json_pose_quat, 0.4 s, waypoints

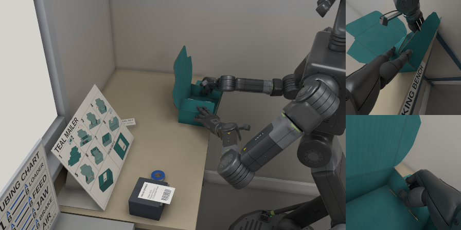R 536 -302 850, 39 -10 -92, 57 -76 32, 0, tips 25 53 118, 23 64 128, 3 52 125, -12 48 121, -28 50 109. L 420 -43 833, 43 -27 -86, -63 59 -50, 50, tips 70 -88 85, 29 -149 90, 5 -157 97, -13 -114 119, -32 -103 103. Base. Camera 18 1269 1901, 32 -74 -59, -92 -40 1
{"right": {"position": [0.536, -0.302, 0.850], "rotation": [0.112, 0.923, 0.327, 0.169], "gripper": 0.000, "thumb": [0.025, 0.053, 0.118], "index": [0.023, 0.064, 0.128], "middle": [0.003, 0.052, 0.125], "ring": [-0.012, 0.048, 0.121], "little": [-0.028, 0.050, 0.109]}, "left": {"position": [0.420, -0.043, 0.833], "rotation": [0.145, -0.397, 0.880, -0.218], "gripper": 0.050, "thumb": [0.070, -0.088, 0.085], "index": [0.029, -0.149, 0.090], "middle": [0.005, -0.157, 0.097], "ring": [-0.013, -0.114, 0.119], "little": [-0.032, -0.103, 0.103]}, "base": [0.000, 0.000, 0.000]}

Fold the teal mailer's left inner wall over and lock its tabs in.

{"right": {"position": [0.535, -0.300, 0.833], "rotation": [0.101, 0.925, 0.331, 0.156], "thumb": [0.025, 0.050, 0.118], "index": [0.023, 0.065, 0.128], "middle": [0.003, 0.053, 0.125], "ring": [-0.012, 0.051, 0.122], "little": [-0.028, 0.053, 0.109]}, "left": {"position": [0.421, -0.044, 0.823], "rotation": [0.141, -0.395, 0.885, -0.200], "gripper": 0.046, "thumb": [0.069, -0.089, 0.085], "index": [0.034, -0.145, 0.095], "middle": [0.006, -0.155, 0.100]}}
